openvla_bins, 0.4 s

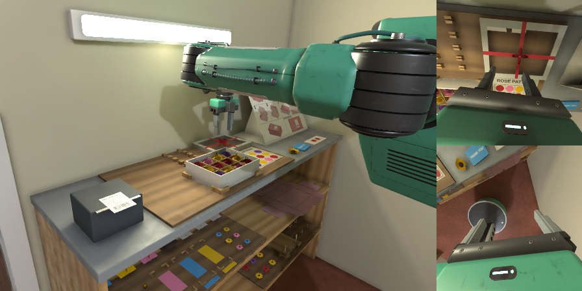R 571 -206 1020, -4 94 33, 82 -16 55, 110. L 20 -66 1081, -3 94 33, 74 -20 64, 60. Base. Camera 1195, 4 -94 -33

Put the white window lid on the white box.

128 128 128 128 128 128 255 127 120 153 128 111 123 139 128 128 128
